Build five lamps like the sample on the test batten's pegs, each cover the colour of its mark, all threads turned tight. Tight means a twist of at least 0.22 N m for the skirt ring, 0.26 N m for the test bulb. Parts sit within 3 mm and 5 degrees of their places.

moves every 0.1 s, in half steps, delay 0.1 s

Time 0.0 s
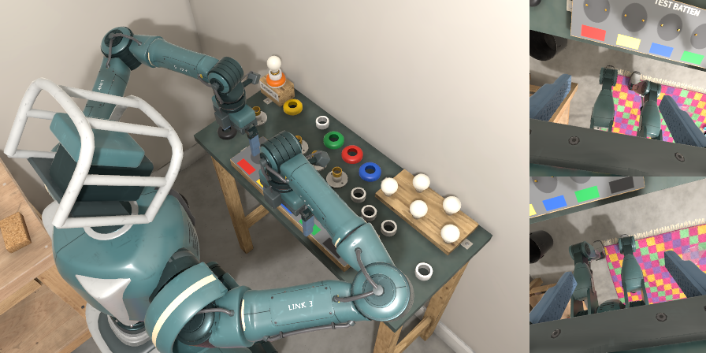C554 R487732391500600500564500423110e525687327 L459739452500600500564500423110e394689489

hold
B505501500
B517503500
B533505500
B546507500
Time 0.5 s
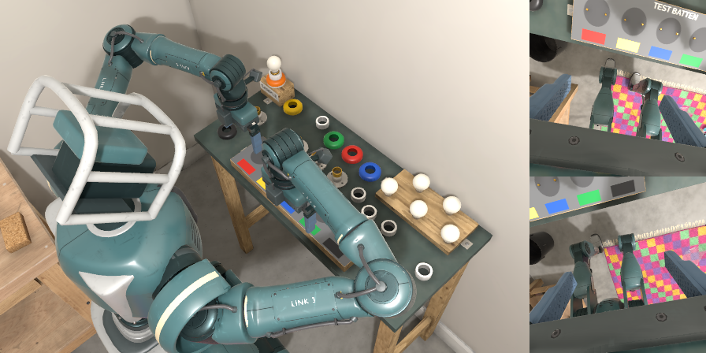C554 R491732396500600500564500423110e530687332 L463738457500600500564500423110e399689494

B554509500
B555509500
B549508500
B538506499
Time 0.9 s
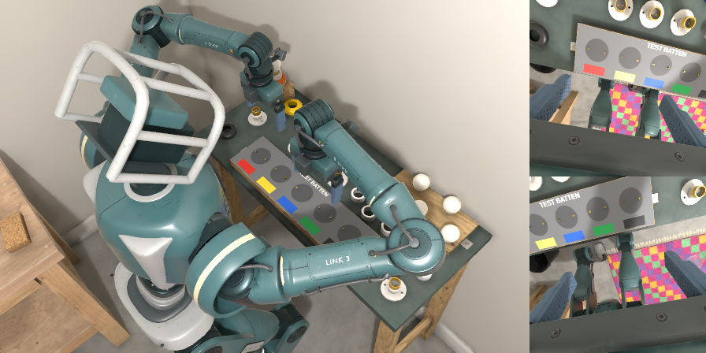C554 R507732414500600500564500423110e545687349 L479739475499600500564500423110e414689511

B523504499
hold
hold
hold
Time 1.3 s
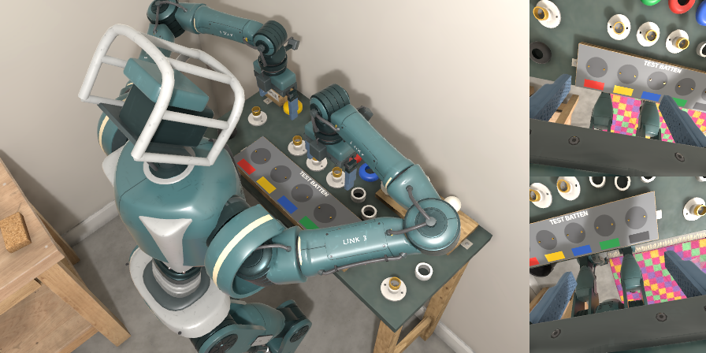C554 R511732418500600500564500423110e549687353 L483739479499600500564500423110e418689516

hold
hold
hold
hold
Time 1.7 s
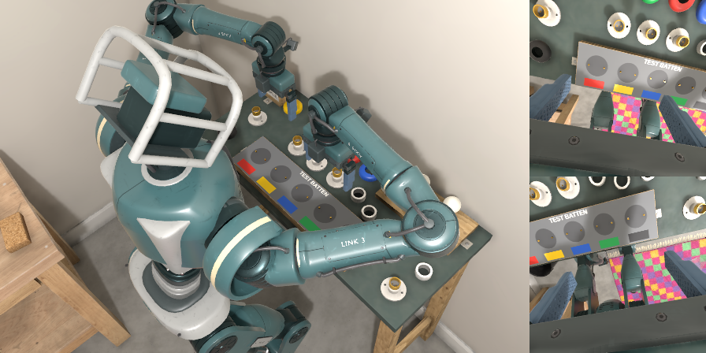C554 R511732418500600500564500423110e548687353 L483739478500600500564500423110e418689516

R503516513500500500460 L494514513500500500460
R507534529500500500460 L487530531500500500460
R510556545500500500460 L478550552500500500460
R514570556500500500460 L470562564500500500460
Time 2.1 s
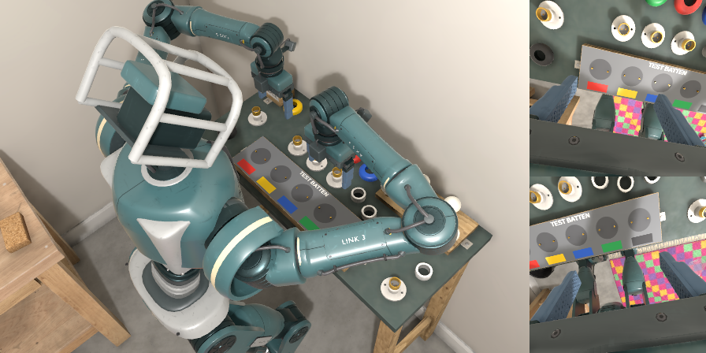C554 R512737422500600500564500423094e549688356 L481743483500600500564500423092e415691517

R514580564500500500460 L467570571500500500460
R516584568501500498464 L466572576500500500467
R515586570e494536560 L466574578
R515586570e492536556 L466574578
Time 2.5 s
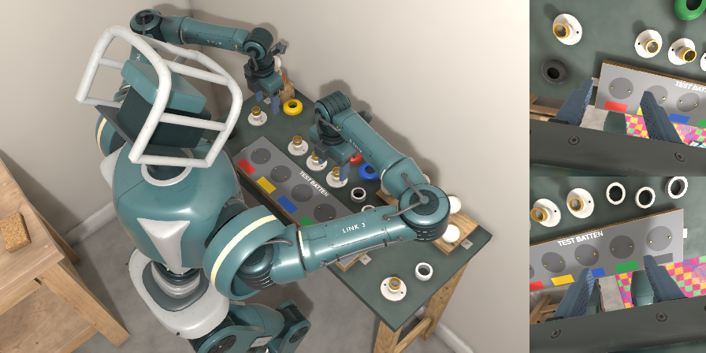C554 R515754435500600500563500423058e549696367 L474758498500600499564500423056e403700519

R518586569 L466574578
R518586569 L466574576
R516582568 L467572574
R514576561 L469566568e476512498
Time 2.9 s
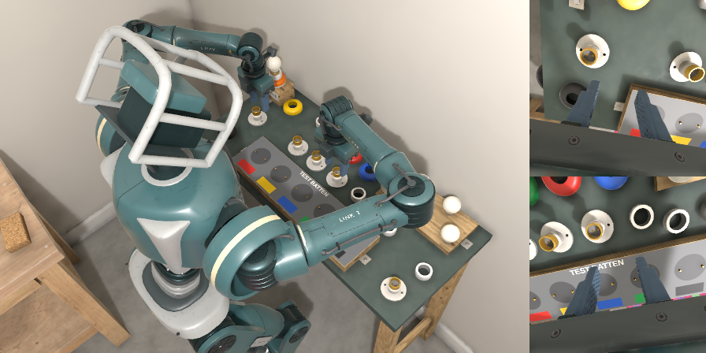C554 R518772450500600500564500423045e547705379 L466774514500600499564500423045e393707520

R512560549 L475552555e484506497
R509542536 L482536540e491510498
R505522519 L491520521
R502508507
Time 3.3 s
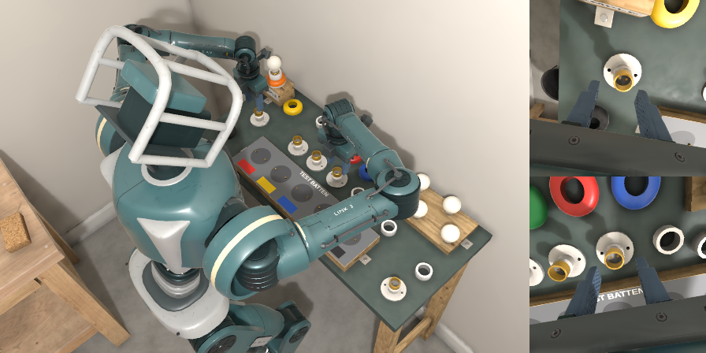C554 R520784460500600500564500423045e543713389 L461784525500600499564500423045e390709519

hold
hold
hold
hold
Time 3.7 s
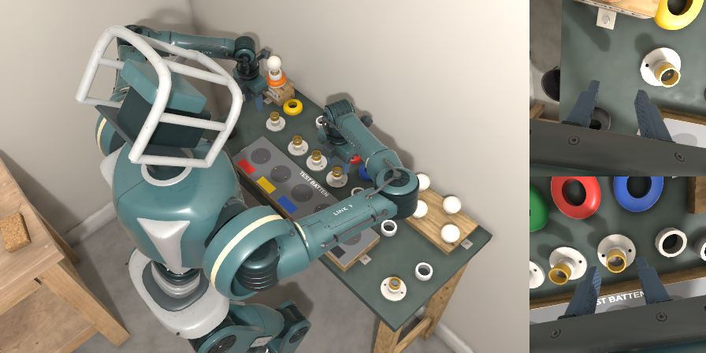C554 R520784460500600500564500423045e543713389 L461784525500600500564500423045e389710519

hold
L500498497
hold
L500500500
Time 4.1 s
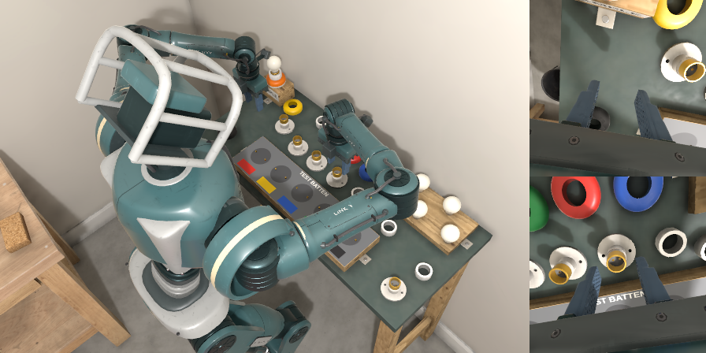C554 R520784460500600500564500423045e543713389 L461784525500600500564500423045e389710519

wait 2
R497516500 L515500492
R496534502 L531502484
R497550500498498499500 L550502477
R498550499 L564500470
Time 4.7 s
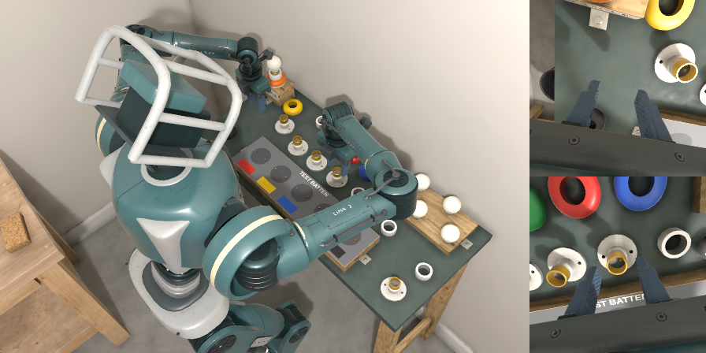C554 R519788460500600500564501423045e542715390 L465784523500600500564500423045e392710519

R497540500500500500500 L569500464
R500526500500500500478 L568500465
R502514501500500500500 L556500471
L541498479
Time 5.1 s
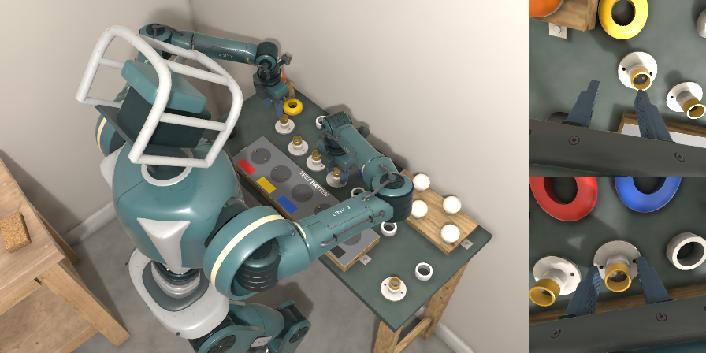C554 R519796460500600499564499423037e541720391 L480784516499600500564500423045e409711519

L520500491
L505500497
hold
R500500500500500500493
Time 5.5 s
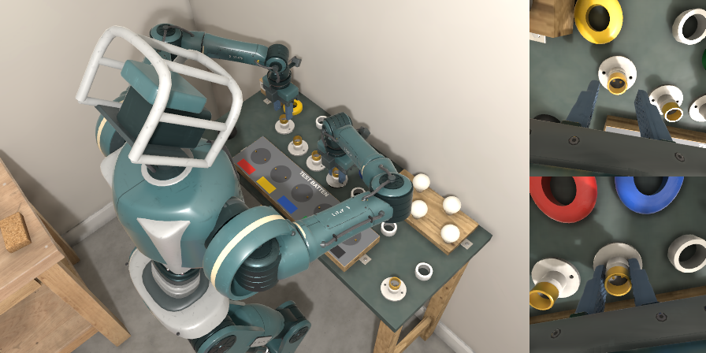C554 R519797460500600500564500423028e541720391 L484784514500600500564500423045e411711519

hold
hold
R498482499500500500504 L500518500
R498464496 L499536502
R502444486 L499548502
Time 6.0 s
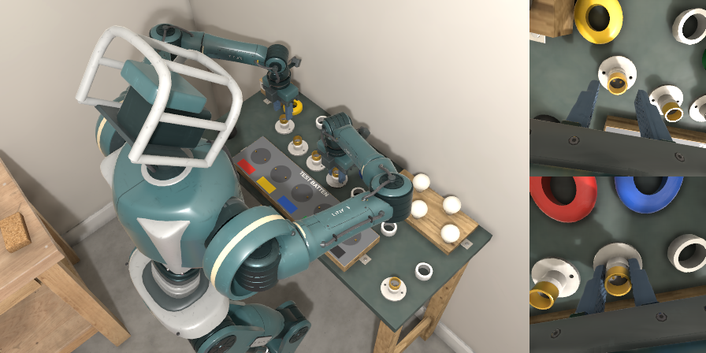C554 R519794460500600500564500423028e542718390 L484787514500600500564500423045e412713519

R502434470 L500548500e510514498
R502440442500498500500 L501540498
R502458416 L500526500501500498478
R504482399 L500512500
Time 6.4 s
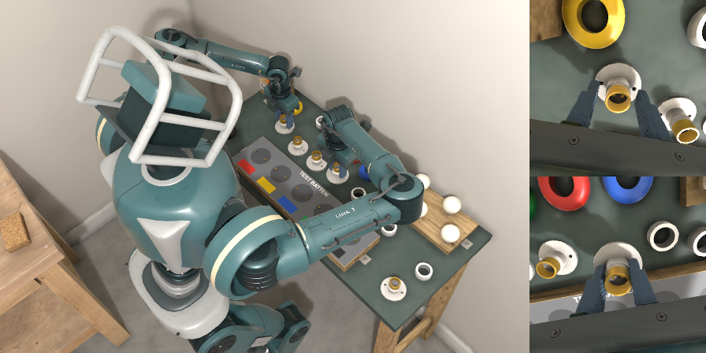C554 R519783453500600500564500424028e545712384 L484795514500600500564500423045e413715519

R505498394499498502500
R503506393
R503508396e513492404 L500500500
R504508399
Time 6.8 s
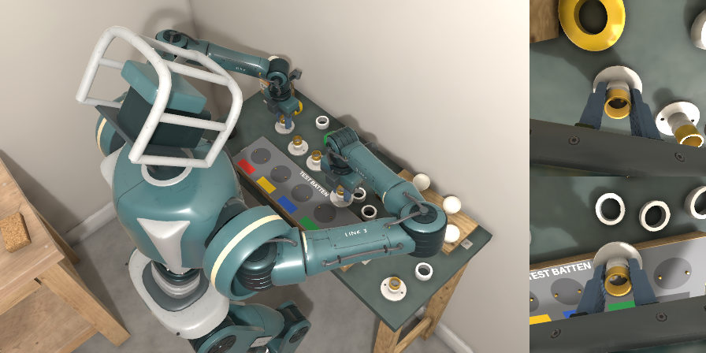C554 R520781432500600500566500424028e551710364 L484797514500600500564500423028e413716519

R504508407 L500500500500500500493
R502506426
R501504449499498502500 L500500500500500500504
R502502473
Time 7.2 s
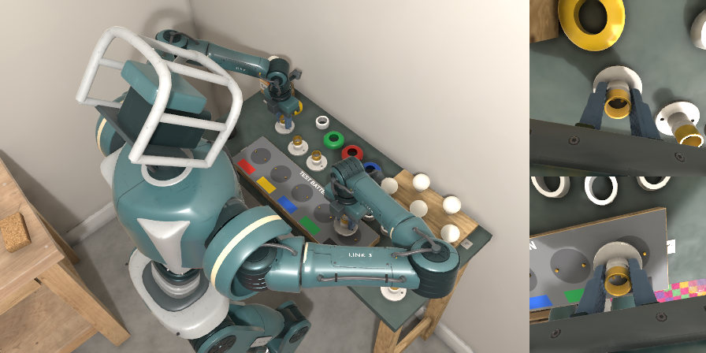C554 R521783411500600500566500425028e551710342 L484797514500600500564500423028e413716519

hold
hold
R499500502
hold
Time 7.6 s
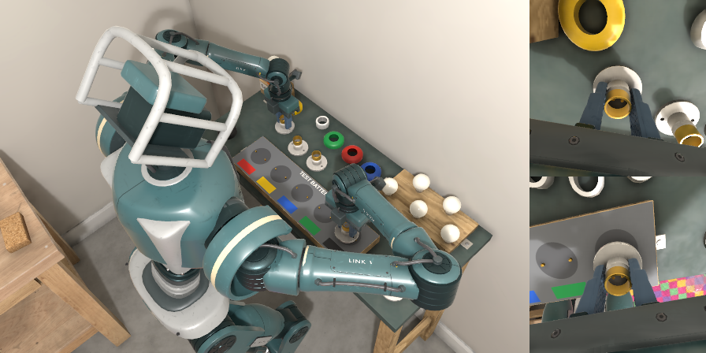C554 R521783409499600500566500425028e550710341 L484797514500600500564500423028e413716519

hold
R500500500
R502504501
R503508503
R505510504
R505510504501500498500
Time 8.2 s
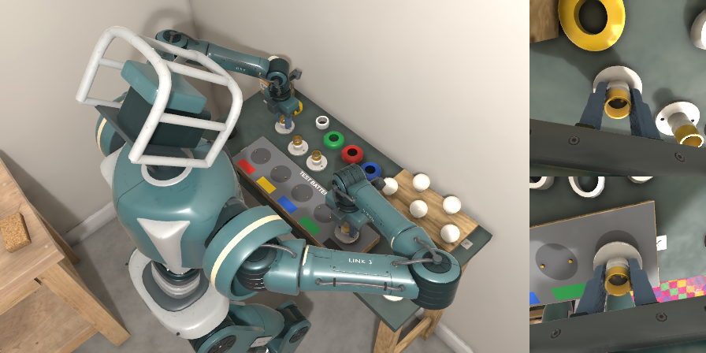C554 R521784409499600500566500425028e550710342 L484797514500600500564500423028e413716519

R506510502
R506510502
R506510502
R503510503
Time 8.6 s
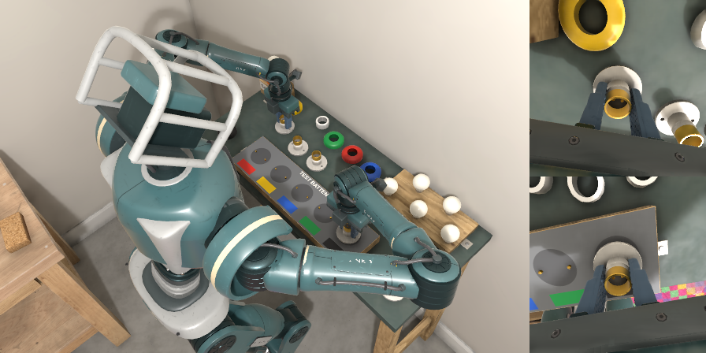C554 R523786410500600500566500425028e550711342 L484797514500600500564500423028e413716519

R503510503
R504508501
R503508500
R500508500
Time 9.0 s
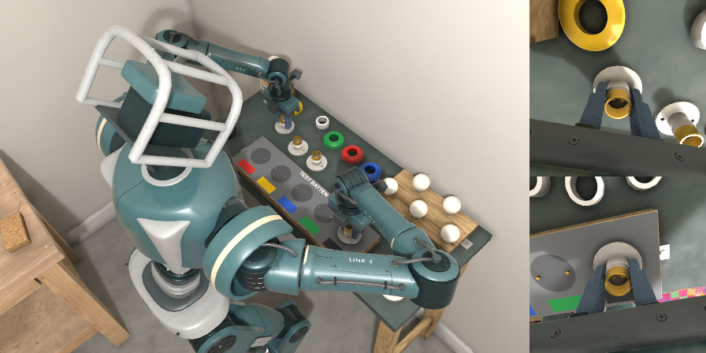C554 R523788410500600500566500425028e550712342 L484797514500600500564500423028e413716519

R500506500
R500504500
hold
hold
R500502500500500500512
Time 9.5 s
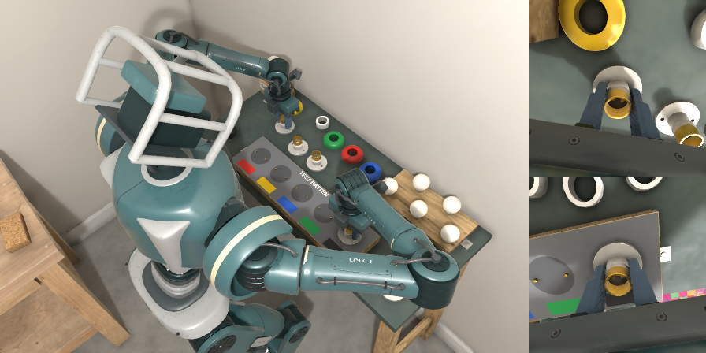C554 R523789410500600500566500425028e550713343 L484797514500600500564500423028e413716519

hold
hold
hold
R498488499 L500490500
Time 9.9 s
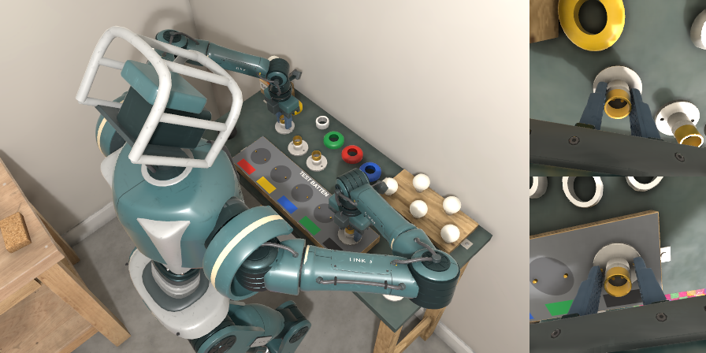C554 R523789410500600500566500425040e550713343 L484797514500600500564500423028e413716519

R498468499 L500474500
R504448493 L499454489
R513432482500502500500 L496438471
R527444458500502500505 L494440445500502500500
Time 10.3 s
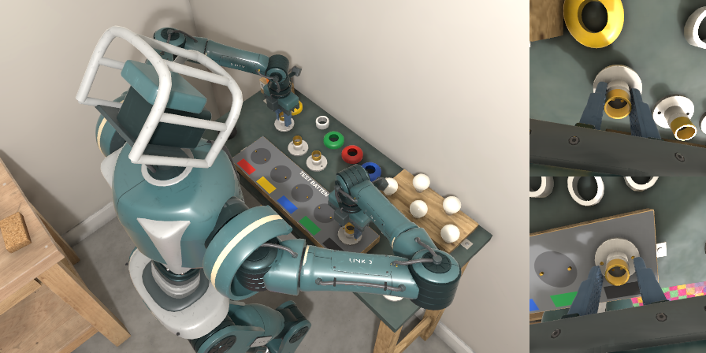C554 R524782409500600500566500425040e550708339 L484790512500600500564500423028e411712519

R545480431e473486410 L493456418
R555512413499502502500e465500395 L491474399
R560524407e456508396 L490486390499502502500
R557526410500502500500e450510407 L487494390499504502500
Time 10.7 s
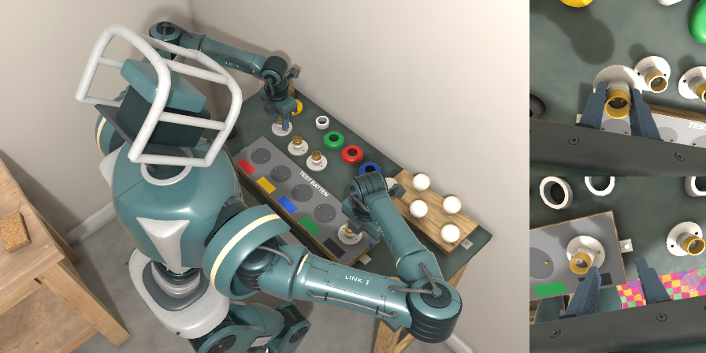C554 R532777397500600500565500424045e545707324 L482782497501600500563500422028e412710519

R555524415e448506418 L489494392
R549520426 L489492395
R536516441498502499500 L489494397500502500500
R522510464 L491504417
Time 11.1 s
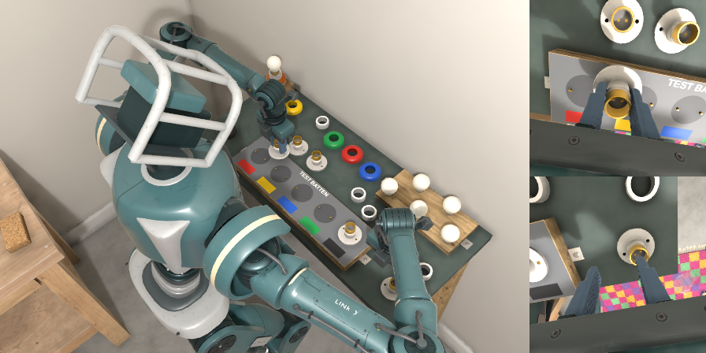C554 R545783377500600501564501423045e533709304 L479780472500600500562500421028e423710517

R510504485 L496518445
L497522472
L499512489
hold
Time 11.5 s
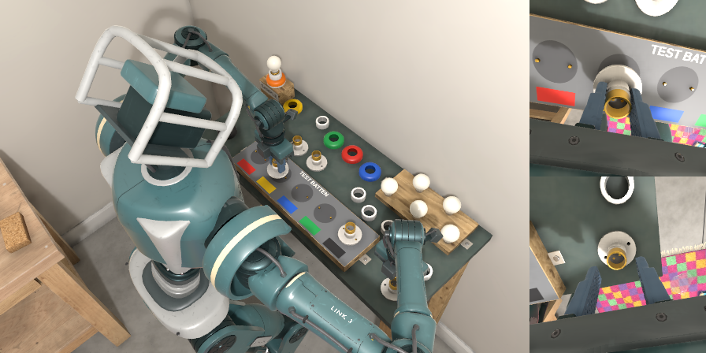C554 R547784374500600500564500423045e532709302 L478783461500600501561500421028e428713515

hold
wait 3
L500500503
hold
hold
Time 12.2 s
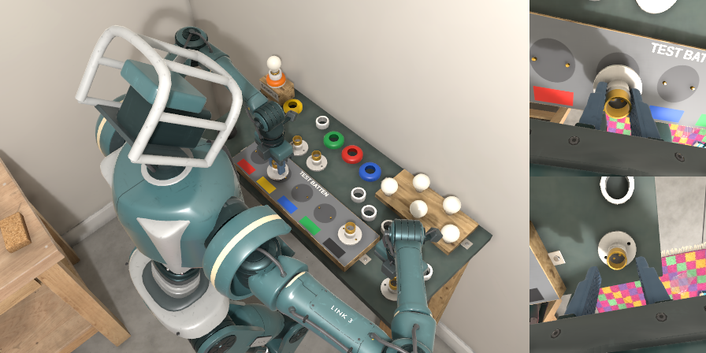C554 R547784374500600500564500423045e532709302 L478783461500600500561500421028e428713515

hold
L502502501
L502506504
L502510504
L505512504
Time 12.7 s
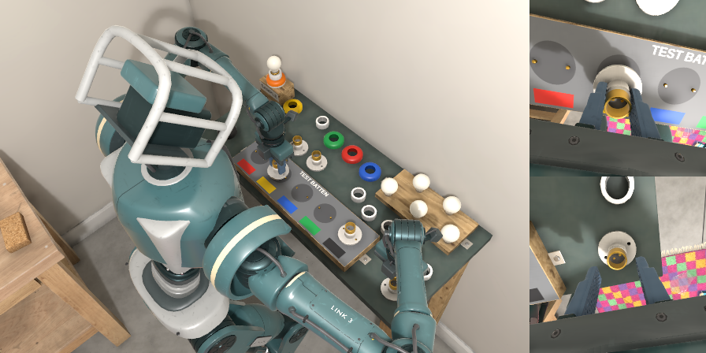C554 R547784374500600500564500423045e532709302 L478784462500600500561500421028e428713515

L505510504
L503510503
L503510503
L503510503
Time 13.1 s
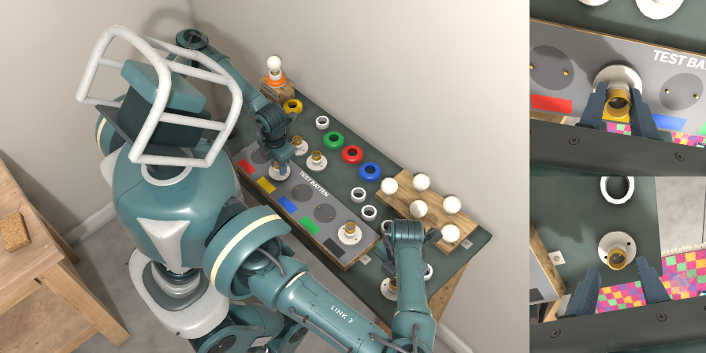C554 R547784374500600500564500423045e532709302 L479786462500600500561500421028e428714515

L505508504
L503508503
L502508501
L500508500
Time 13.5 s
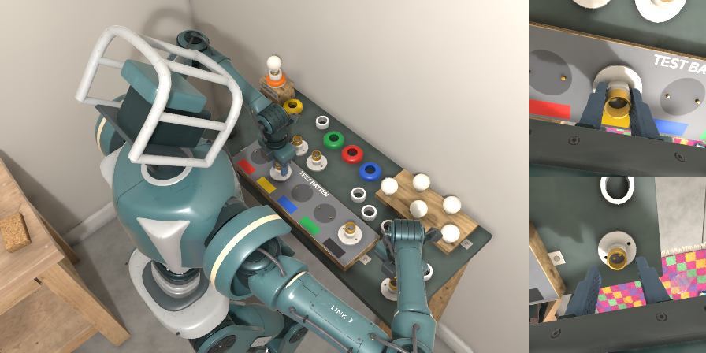C554 R547784374500600500564500423045e532709302 L480788463500600500561500421028e428715515

L499506502
L499504502
L500502500
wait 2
L500502500500500500512
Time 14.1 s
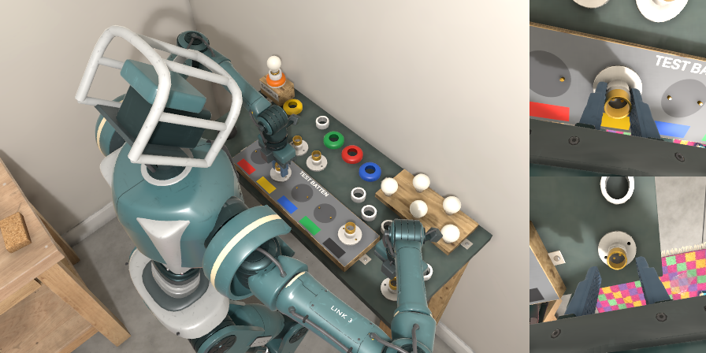C554 R547784374500600500564500423045e532709302 L480789463500600500561500421028e428716515

hold
hold
hold
R500506500 L500494500
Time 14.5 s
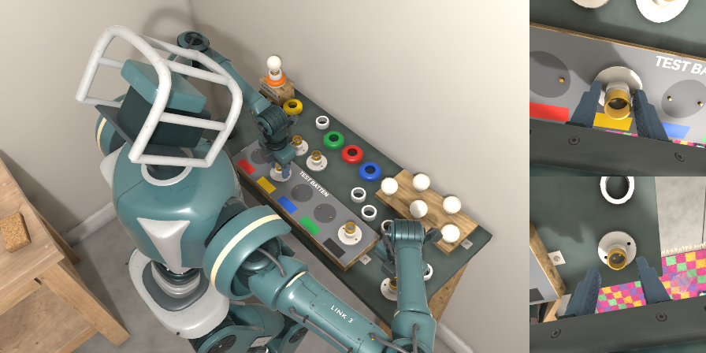C554 R547784374500600500564500423045e532709302 L480789463500600500561500421040e428716515

R502524501 L500474500
R502540501 L505452504
R502550501 L516436508500498500500e504458501
R502548501 L537442518500498500505
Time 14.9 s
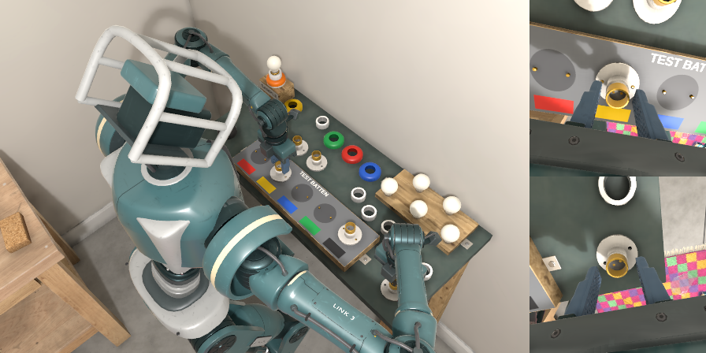C554 R547791374500600500564500423045e534710304 L481781464500600500561500421040e428711515

R502536501 L565478531499498502500
R500522500500500500478 L586514540499496502500
L588530542
L579528537501498498500
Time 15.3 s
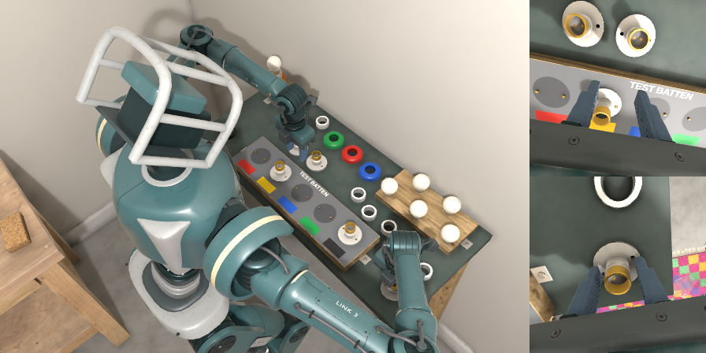C554 R547796374500600500564500423038e535711306 L495780470499600500563500422045e433710513

L559524529
L540518520501498498500
L519510511
R500500500500500500493
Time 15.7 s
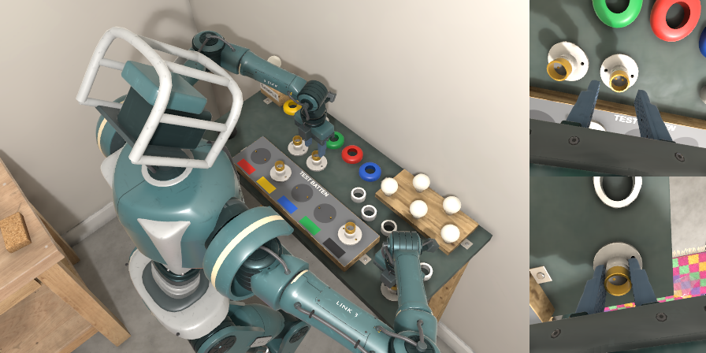C554 R547797374500600500564500423028e535712306 L506784476500600500564500423045e440713509

hold
R500500500500500500504
hold
hold
L501516498
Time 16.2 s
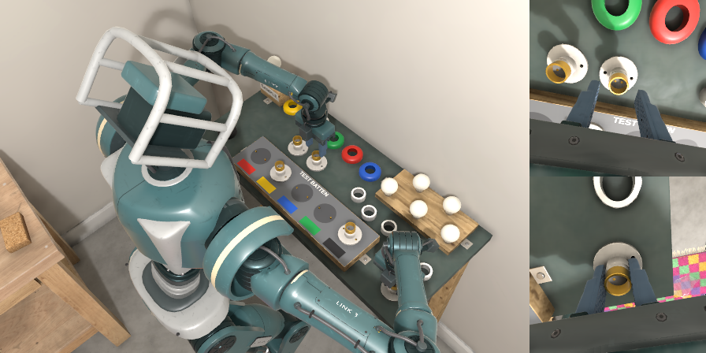C554 R547797374500600500564500423028e535712306 L506784476500600500564500423045e441713509

L501534498
L500550497
L500552500
L500542500
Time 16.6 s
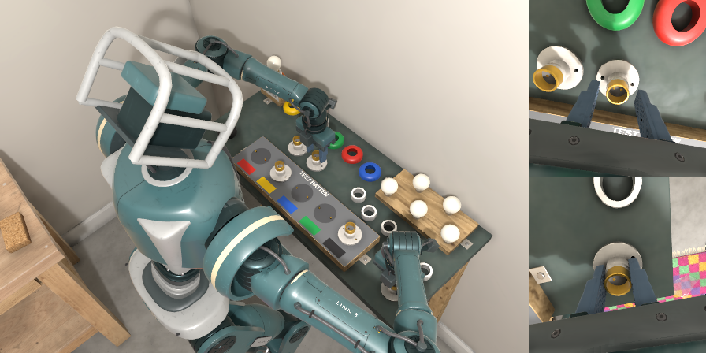C554 R547797374500600500564500423028e535712306 L506792476500600500564500423045e441716508

L500526500
L500512500
hold
hold
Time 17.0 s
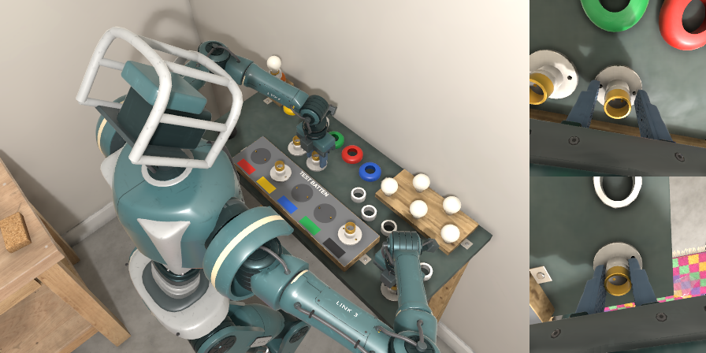C554 R547797374500600500564500423028e535712306 L506797476500600500564500423045e442720507

L500500500500500500478
hold
hold
hold
hold
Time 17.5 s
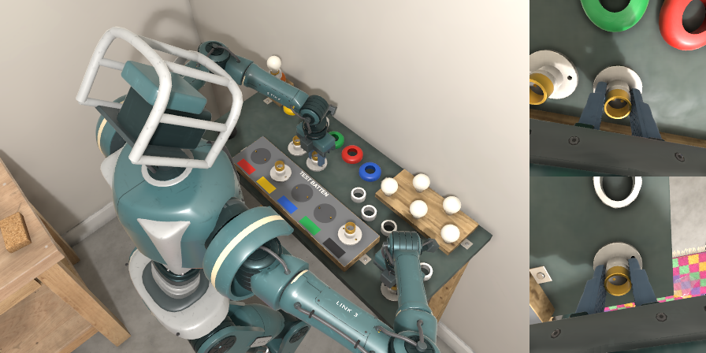C554 R547797374500600500564500423028e535712306 L506797476500600500564500423028e442720507

hold
L500500500500500500493
hold
L500500500500500500504
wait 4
L500484500
L498468499
L495448491
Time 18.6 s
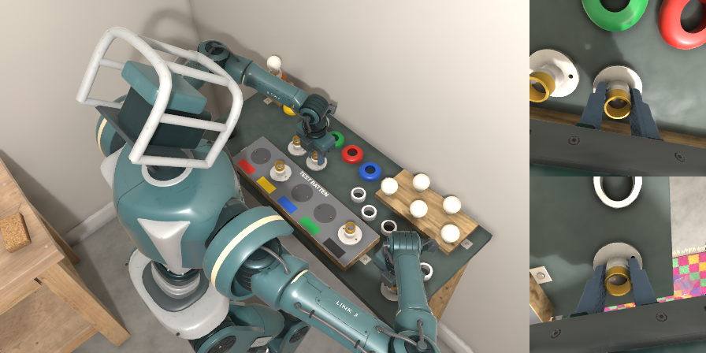C554 R547797374500600500564500423028e535712306 L506795476500600500564500423028e442719507

L491438477
L482442453
L471456432499500502500
L465478417
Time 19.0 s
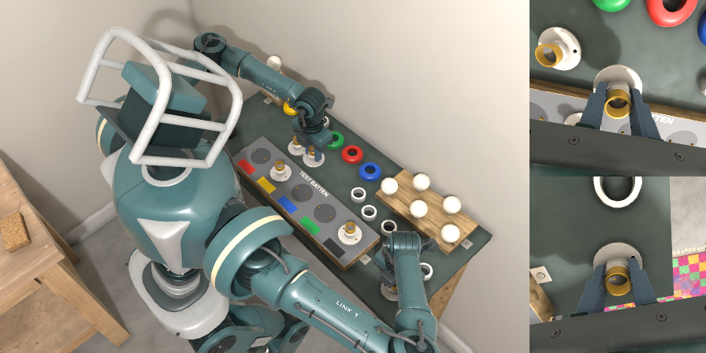C554 R547797374500600500564500423028e535712306 L503783469500600500564500423028e441714508

L464494412e523496485
L464506415e524502484
L469508425e527506481
L476508438e525506482
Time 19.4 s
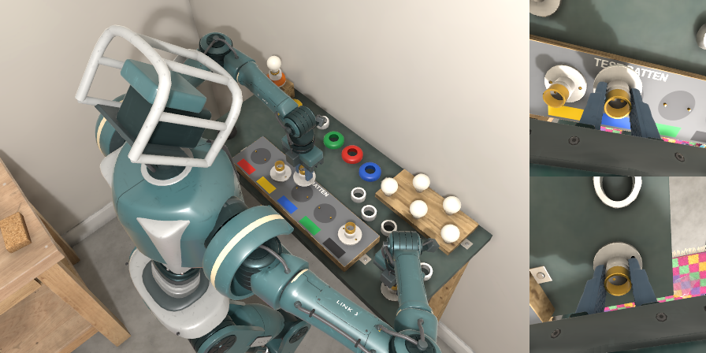C554 R547797374500600500564500423028e535711306 L495782449500600500564500423028e447713505

Re501496498 L482504456
L491500477
L498500493
hold
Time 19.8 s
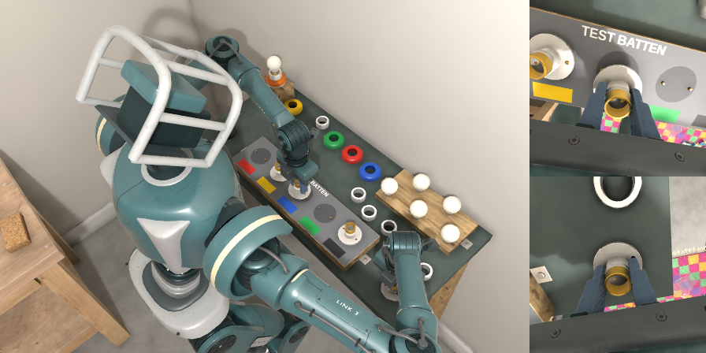C554 R547796374500600500564500423028e535710306 L493782443500600500564500423028e450712503

hold
hold
L503504503
L503508505
L503510505
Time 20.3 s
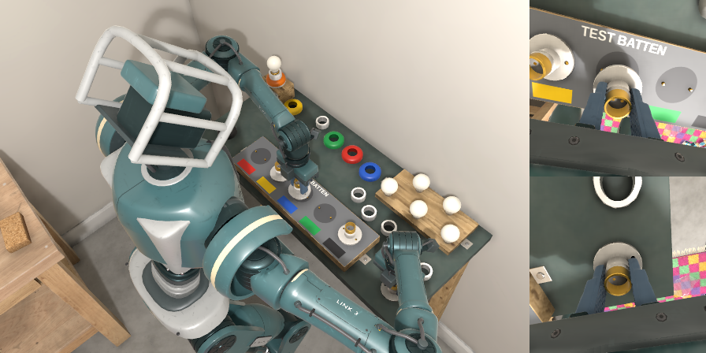C554 R547797374500600500564500423028e535710306 L493783443500600500564500423028e450713503

L503510505
L502510504
L502510504
L503510505
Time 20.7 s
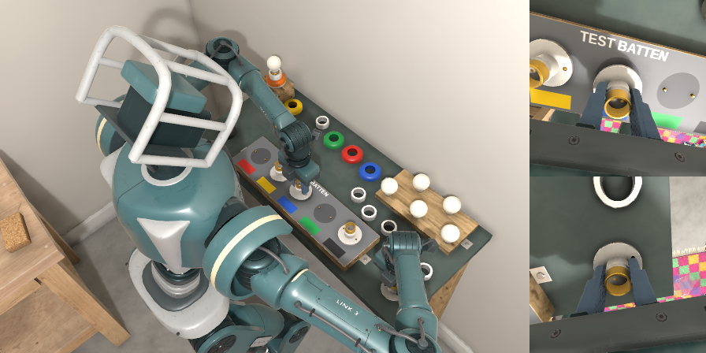C554 R547797374500600500564500423028e535710306 L494785444500600500564500423028e449714503

L503510505
L503510503
L503510503
L502508501
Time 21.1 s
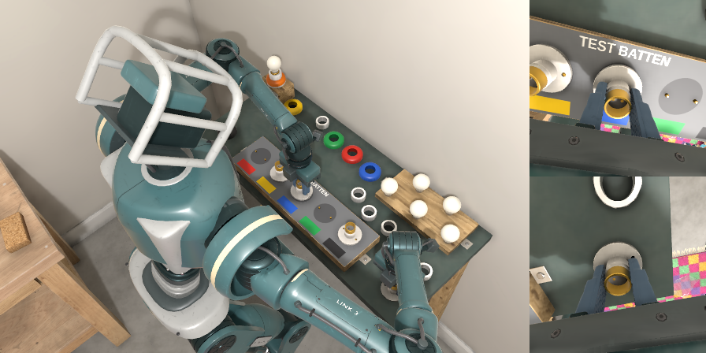C554 R547797374500600500564500423028e535710306 L494788445500600500564500423028e449716503

L500508500
L500506500
L500504500
L500502500
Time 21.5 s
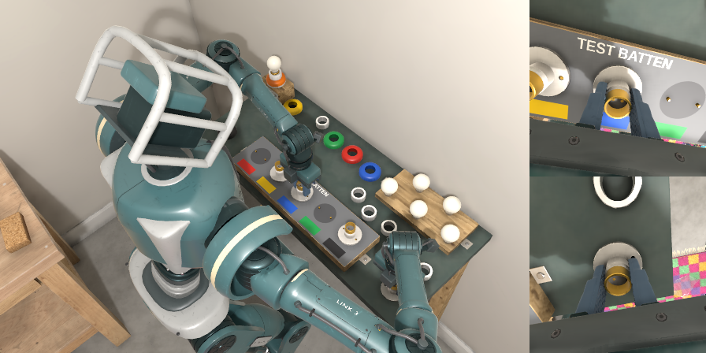C554 R547797374500600500564500423028e535710306 L494789445500600500564500423028e449716503

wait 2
L500502500500498500512
hold
L500502500500500500500
hold
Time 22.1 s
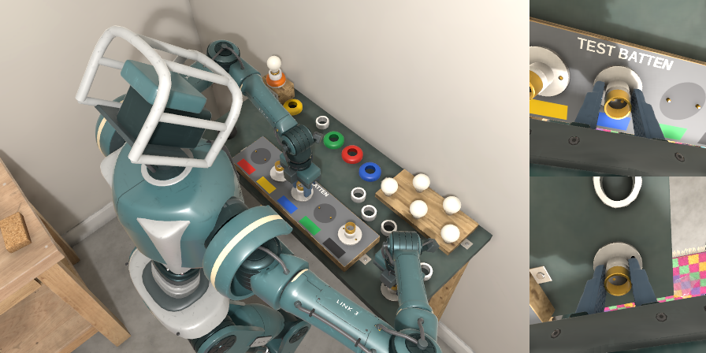C554 R547797374500600500564500423028e535711306 L495789445500600500565500424040e449716503

R500492500 L500494500
R499476502500502500500 L500478500
R496454505500504500500 L500458503
R490430512500508500500 L499438510
